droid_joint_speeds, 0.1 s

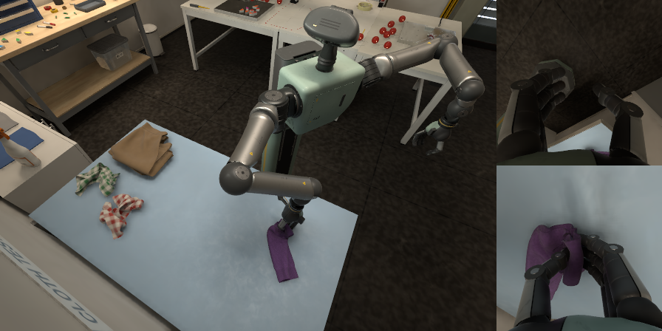R joints 96 55 -123 129 -75 -20 64, 365 -308 824, 3 -17 -98, -16 97 -17, 10, tips 0 -20 146, 23 4 148, 0 8 148, -23 4 148. L joints 146 73 -143 121 -84 12 -62, 406 420 994, 0 0 -100, 97 -23 0, 43, tips 0 31 145, 23 -30 146, 0 -30 147, -23 -30 147. Torso joints 728. Base. Camera 649 -659 1824, -53 29 -80, 48 88 0

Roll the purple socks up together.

[0.00, 0.00, 0.00, 0.00, 0.00, 0.00, 0.00, 1.00, 0.000, 0.011, -0.006, 0.000, 0.000, 0.000, 0.000, 0.000, 0.000, 0.000, 0.000, 0.000, 0.00, 0.00, 0.00, 0.00, 0.00, 0.00, 0.00, 0.65, 0.000, 0.000, 0.000, 0.000, 0.000, 0.000, 0.000, 0.000, 0.000, 0.000, 0.000, 0.000, 0.000, 0.000, 0.000, 0.00]
